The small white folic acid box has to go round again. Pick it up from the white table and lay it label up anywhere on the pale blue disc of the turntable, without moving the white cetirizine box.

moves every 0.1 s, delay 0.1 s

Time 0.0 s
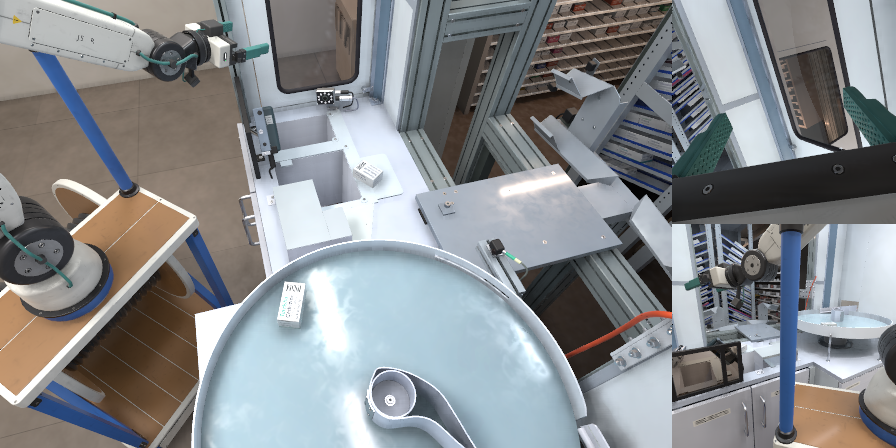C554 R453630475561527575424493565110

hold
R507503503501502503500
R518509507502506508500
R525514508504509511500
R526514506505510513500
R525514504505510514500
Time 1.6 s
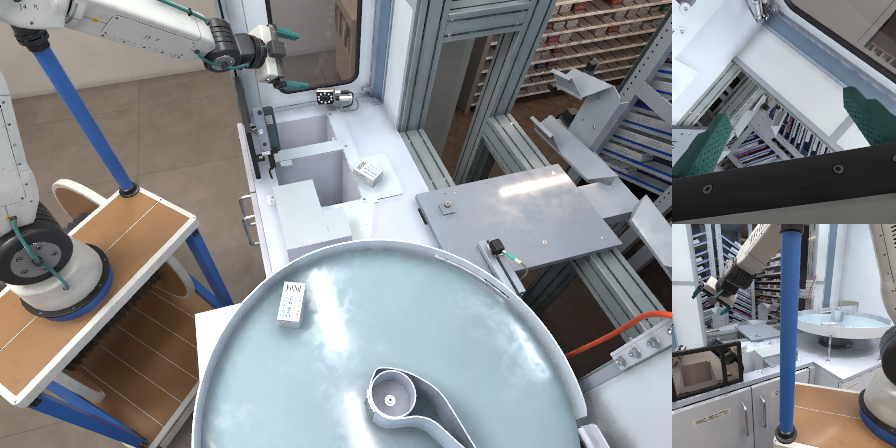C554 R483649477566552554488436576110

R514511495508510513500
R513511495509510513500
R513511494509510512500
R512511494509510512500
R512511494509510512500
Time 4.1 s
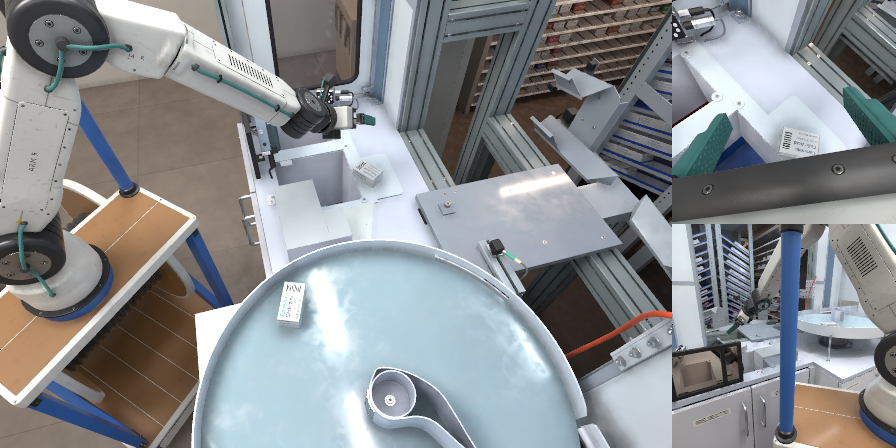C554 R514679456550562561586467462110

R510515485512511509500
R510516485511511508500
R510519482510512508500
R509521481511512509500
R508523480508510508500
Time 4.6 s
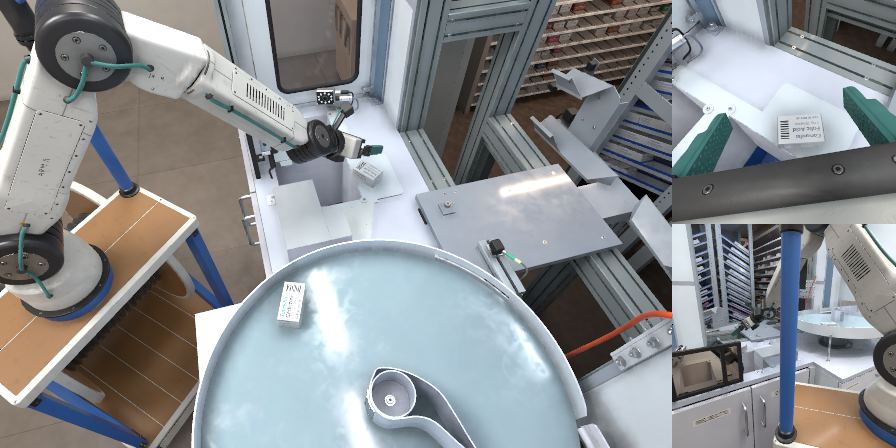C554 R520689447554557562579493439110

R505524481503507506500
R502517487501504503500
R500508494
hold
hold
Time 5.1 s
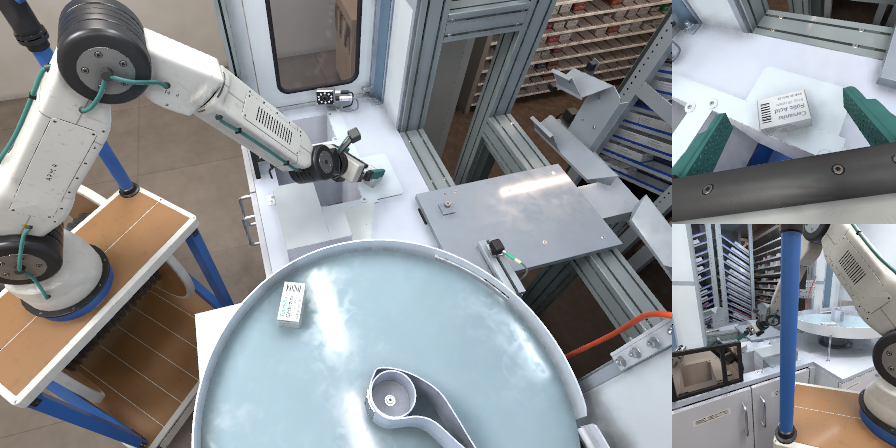C554 R521697441555558560575499433110

R500501501
R502508505499500501500
R503516508499499501500
R503519510
R504517509
R502511505
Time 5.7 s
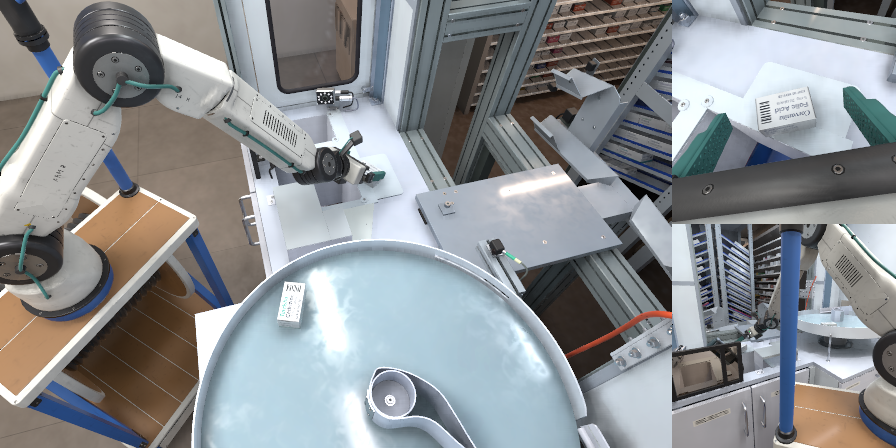C554 R522704444554559560575499434110

hold
R500500500
hold
R500501501
R503508504500499500500
R506517508500499501500
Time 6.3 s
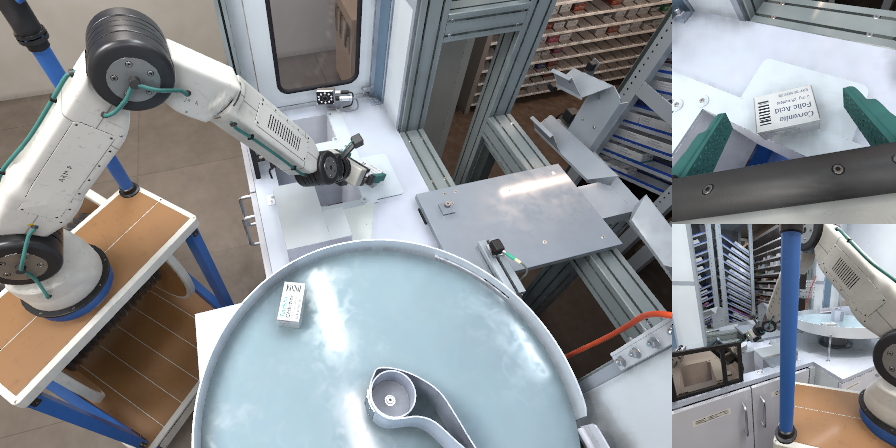C554 R523706446554559560575499434110

R507520509
R507519509500499501500
R505515506
R504510504500500500460
R502505503
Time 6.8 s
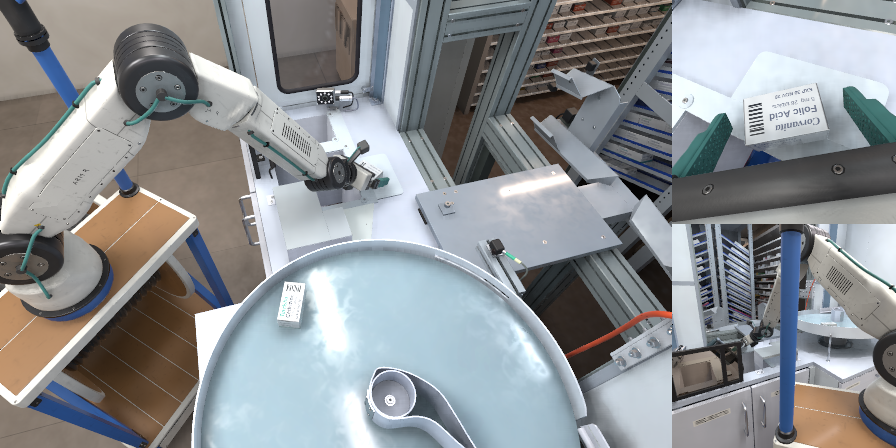C554 R527716450552560561576500435110

R501502501
hold
R500500500
hold
R500500500
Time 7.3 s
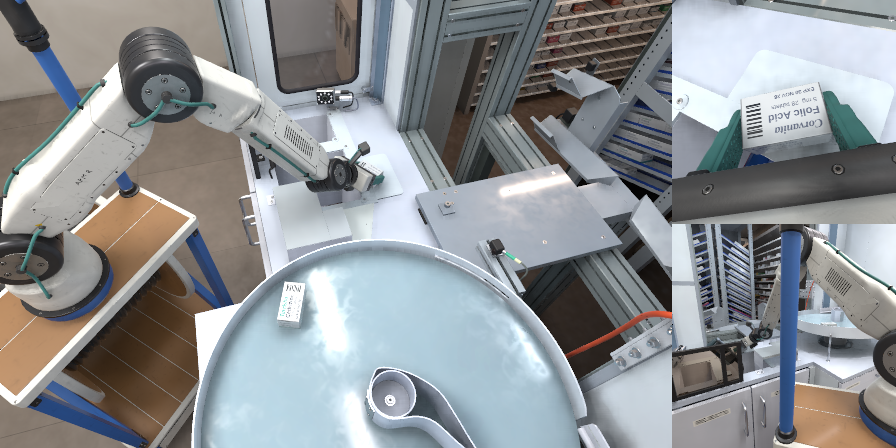C554 R527717450552560561576500435071

hold
hold
R501491500500500499496
R502480499501500498500
R505471497501501497500
R509466494501502496500
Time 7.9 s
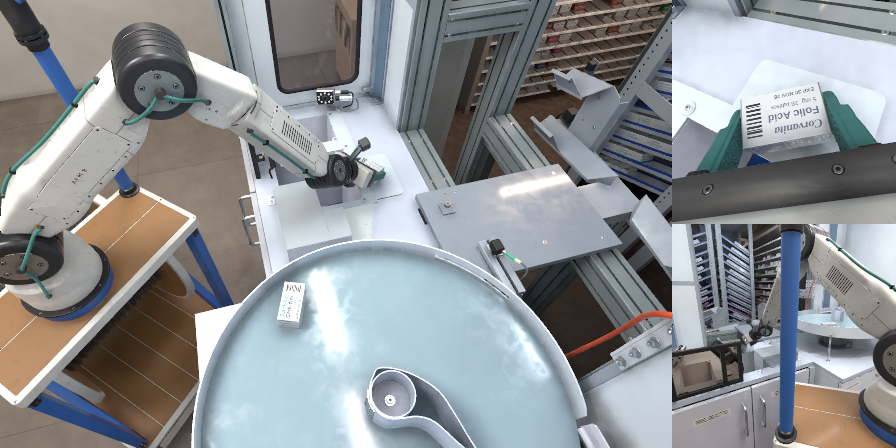C554 R528709450554558561576498435071

R513460489502503495500
R516456483502504495500
R518456478502506496500
R519458473502507496500
R519462468501508496500
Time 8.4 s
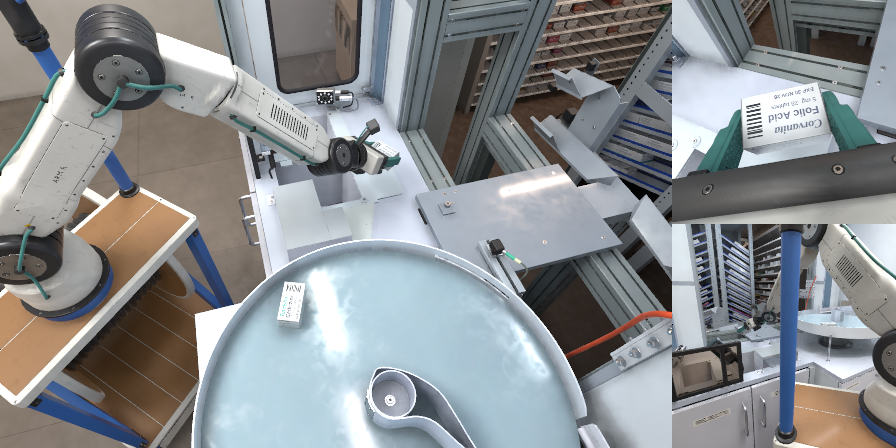C554 R537686440564551558569495428071

R518465463501509496500
R516468460501509497500
R515470457501509498500
R514473456501510498500
R512476453500510499500
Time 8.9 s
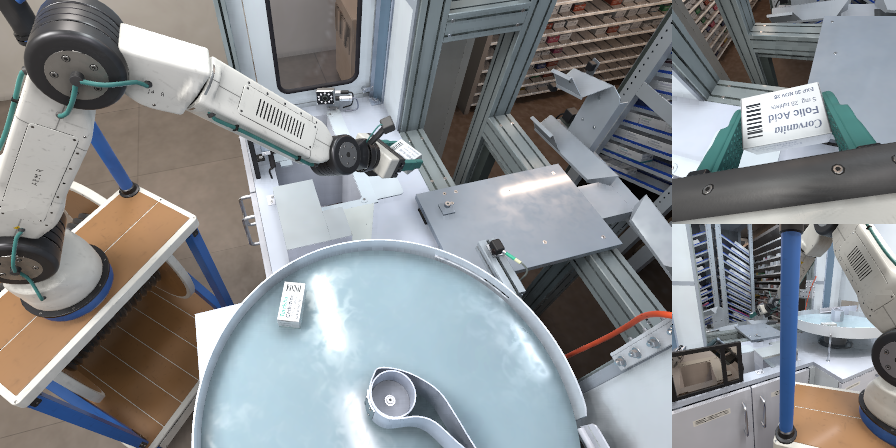C554 R546669417575546547556493417071

R510479451500510499500
R509481450501511500500
R507484449501511500500
R505487448500511500500
R502489447500511501500
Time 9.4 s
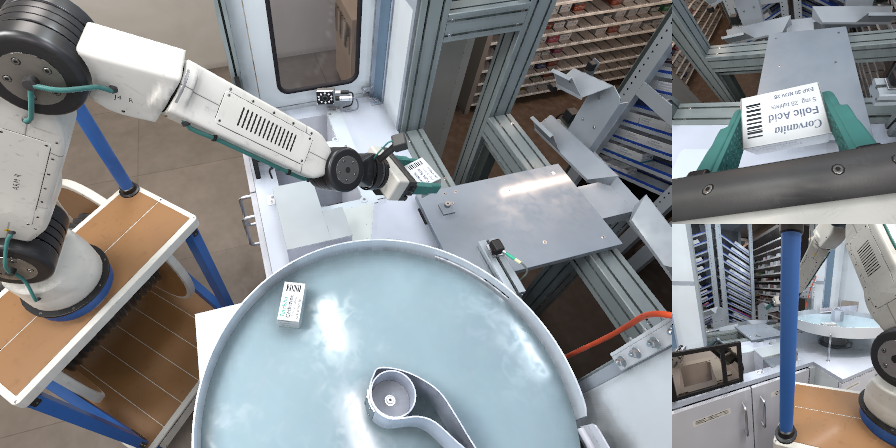C554 R551659389583546531538494408071

R501492447501511501500
R499494446501511501500
R498497446501511502500
R496498446500511502500
R494502446500510502500
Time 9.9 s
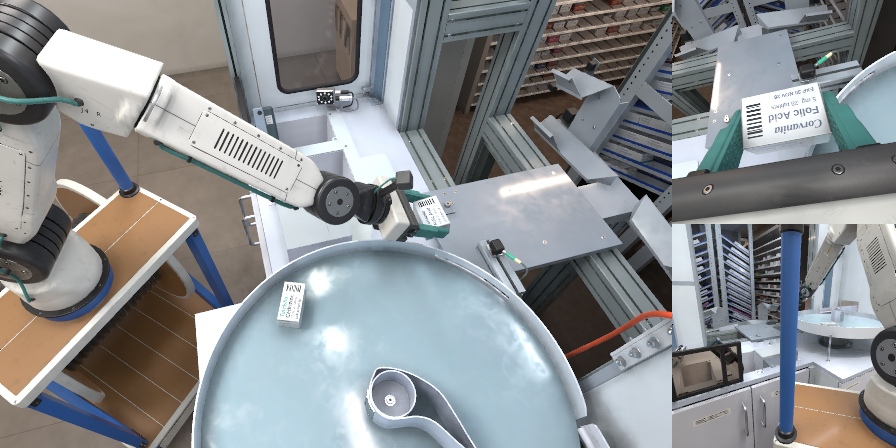C554 R550657360587548515519496402071

R492506447501510503500
R491510449501510504500
R491514455501509504500
R491518462500507504500
R493520474500505504500
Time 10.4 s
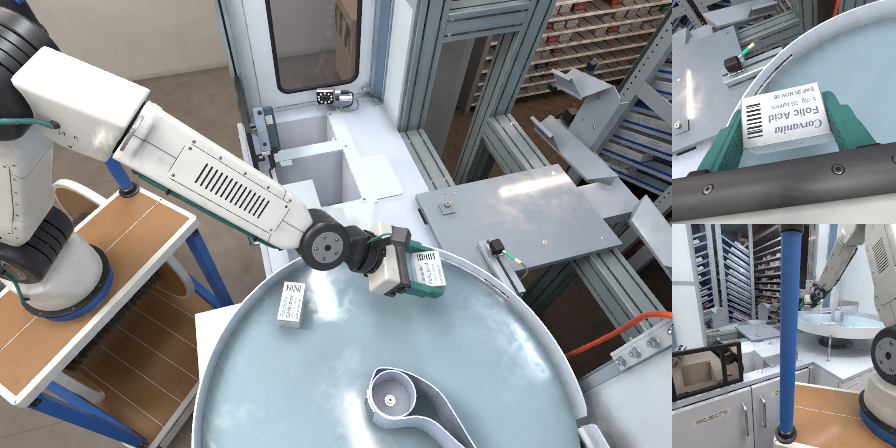C554 R545663334584553501503498400071

R495519485501503503500
R498513494
hold
hold
hold
hold
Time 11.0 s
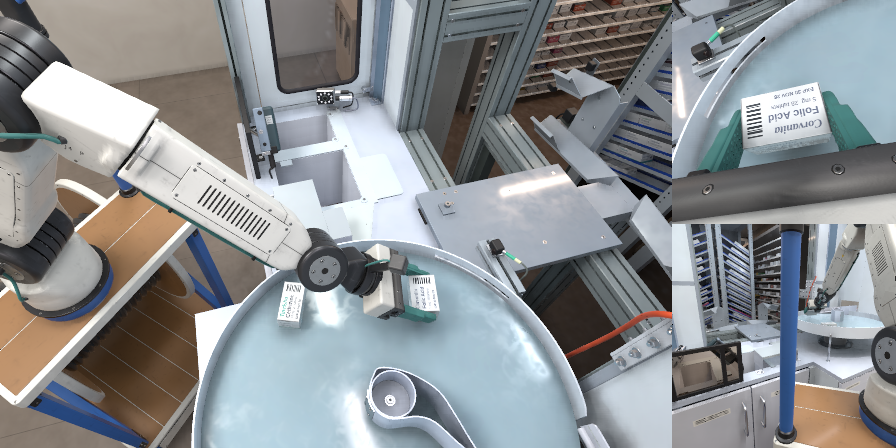C554 R544669330583556500500499400071

R499508500500500502500
R499517500500500503500
R500520500500500503500
R500518500501500502500
R500514500501500502500
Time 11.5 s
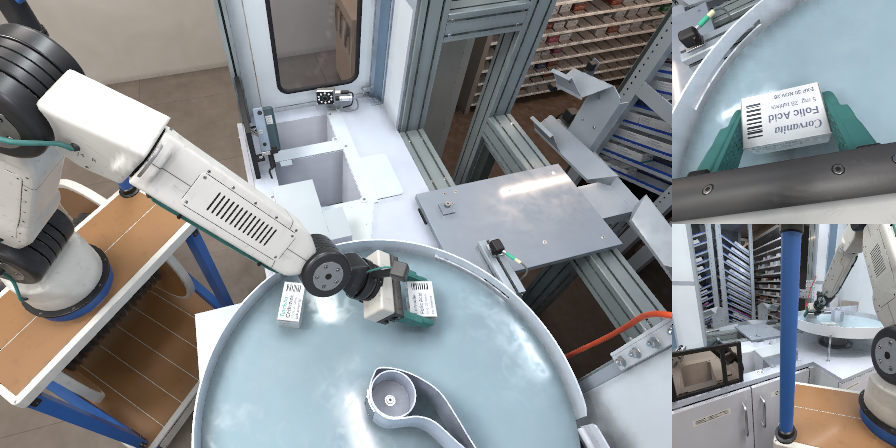C554 R544677330581559500500500400071

R499509500
R499505501500500501500
hold
R500501500
hold
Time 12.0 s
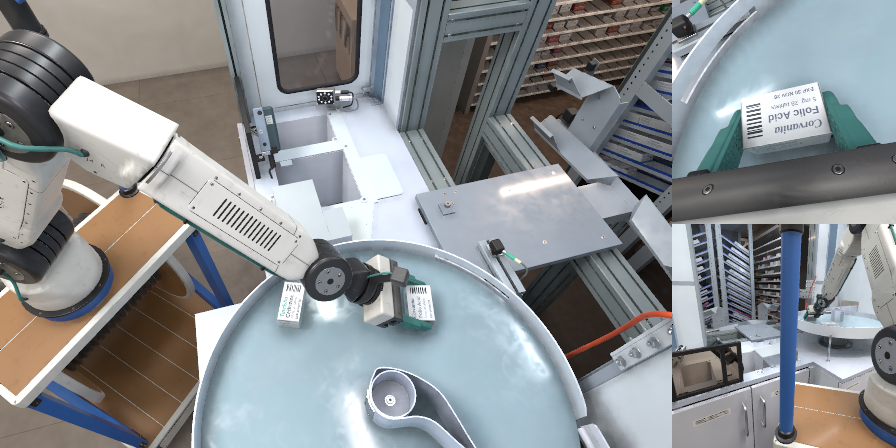C554 R544679330580560500500500400071

hold
R500501500500500500526
hold
hold
hold
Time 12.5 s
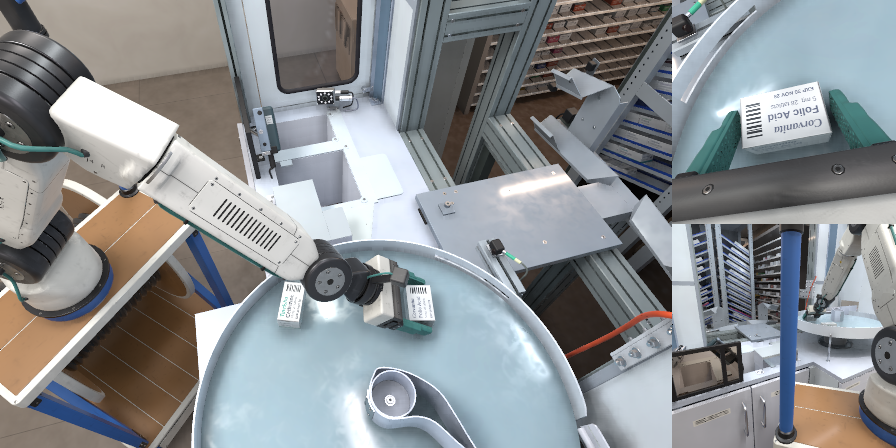C554 R544679330580560500500500400097

R499498500500500500513
R496490500500500499500
R491480500499500498500
R485472500499501497500
R481467500500501497500
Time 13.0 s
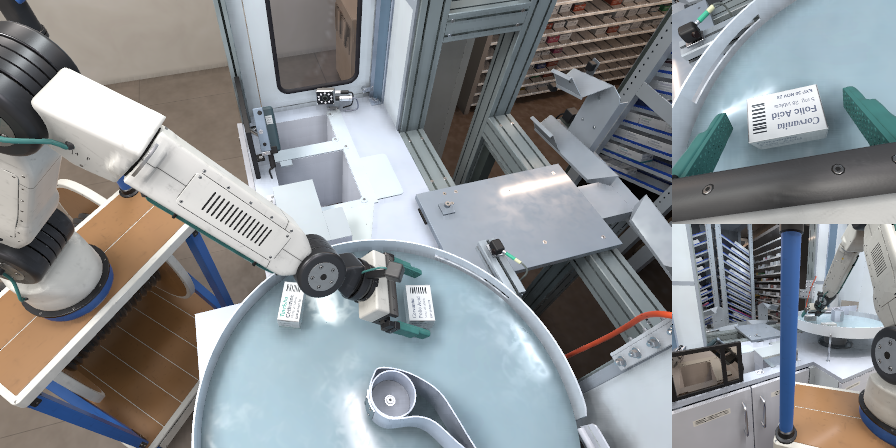C554 R540672330582558499499499400110

R477464500500501497500
R475465500499501497500
R476470500499501497500
R480477500499500498500
R489487500500500499500
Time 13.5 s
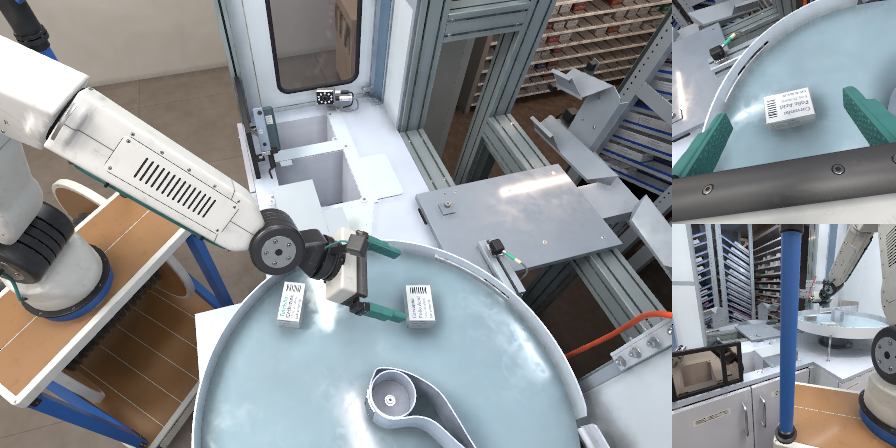C554 R528654330585553497498498400110

hold
R500501500
hold
hold
hold
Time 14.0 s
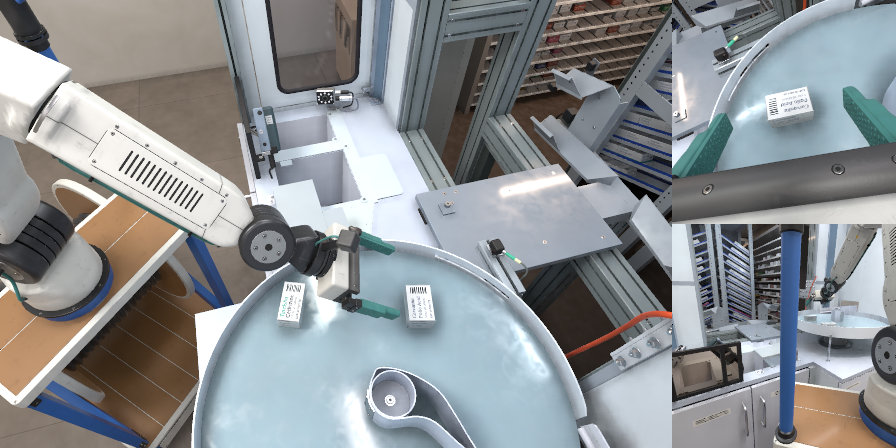C554 R527654330585553497498499400110

hold
hold
hold
hold
hold
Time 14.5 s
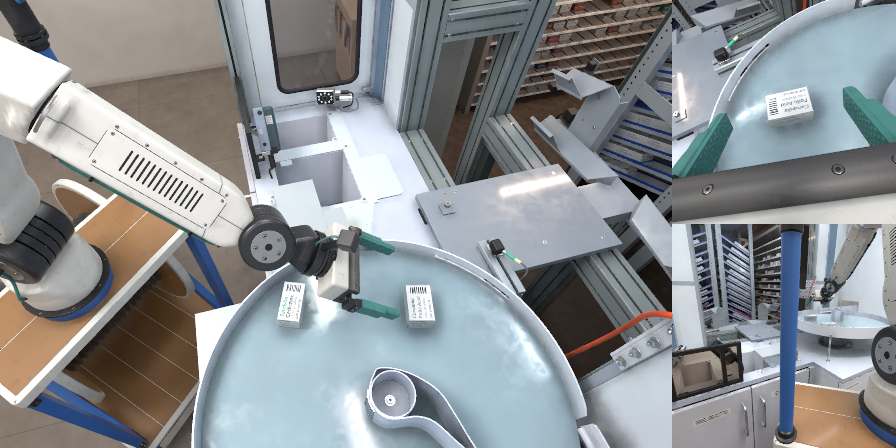C554 R527654330585553497498499400110

done
